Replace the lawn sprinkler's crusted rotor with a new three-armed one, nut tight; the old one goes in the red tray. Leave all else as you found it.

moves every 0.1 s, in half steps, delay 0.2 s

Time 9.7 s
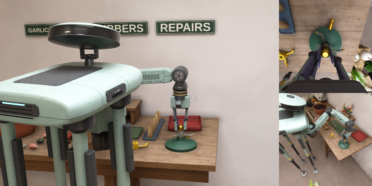C515 R542656672500600500600500499026e453604686

R500500500500396500500e500500500
R502500499500396500500e503502501
R502500499500398500500e502500499
R502500499500396500500e503504501
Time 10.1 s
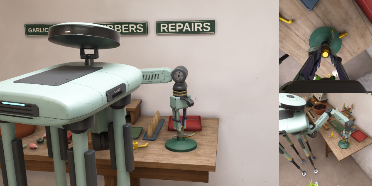C515 R541656672500600500571500570026e453605686

R502500499500394500500e500500500
R502500499500394500500e501492497
R502500499500394500500e502498499
R502500499500398500500e502498499
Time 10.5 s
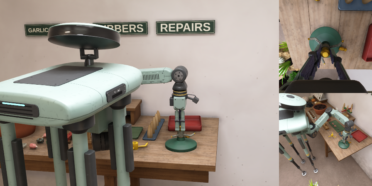C515 R541656672500600500499500600026e452604686

R502500499500398500500e503502501
R503500501500394500500e500498500
R503500501500396500500e505504502
R503500501500398500500e503500501
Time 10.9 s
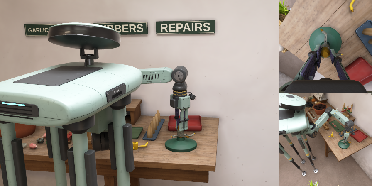C515 R541656672500600500428500570026e452604686

R503500501500398500500e501504502
R503500501500396500500e500500500
R503500501500394500500e501504502
R501500502500398500500
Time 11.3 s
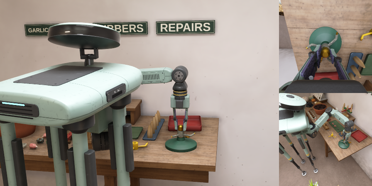C515 R541656672500600500400500498026e453604686

R501500502500396500500e500500500
R501500502500394500500e500500500
R501500502500404500500
R501500502500440500500
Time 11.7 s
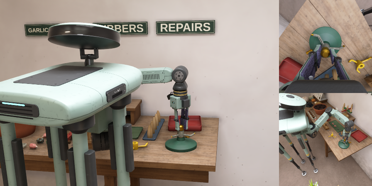C515 R542656672500600500430500428026e453604686

R501500502500480500500
hold
hold
R501500502500506500510
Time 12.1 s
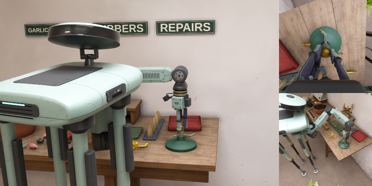C515 R542656672500600500452500412026e452601684

R501500502500516500509
R500500500500542500500
R500500500500568500500
R500500500500590500500e506540517
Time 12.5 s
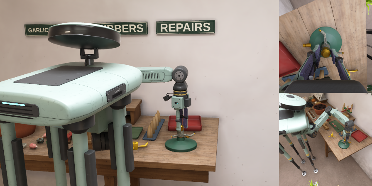C515 R542656672500600500439500421035e452602685

R500500500500604500500
R500500500500608500500
R500500500500610500500
R500500500500608500500e504514505
